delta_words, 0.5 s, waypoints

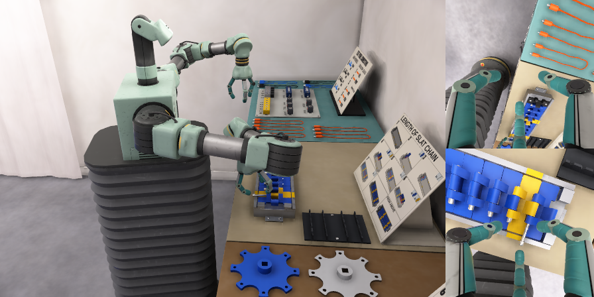R 100 741 1138, 30 95 6, -30 15 -94, 65, tips 0 -41 143, 35 20 143, -35 20 143. L 68 593 1681, 0 100 0, 77 0 63, 72, tips 0 44 146, 38 -22 147, -38 -22 146. Base. Camera 807, -2 45 89, 100 4 0

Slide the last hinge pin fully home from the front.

R right 19 down 6 near 1 tipaway 0 open 1t500500500i500500500m500500500 L right 0 tipaway 0 open 1t500500500i500500500m501500500 B500500501
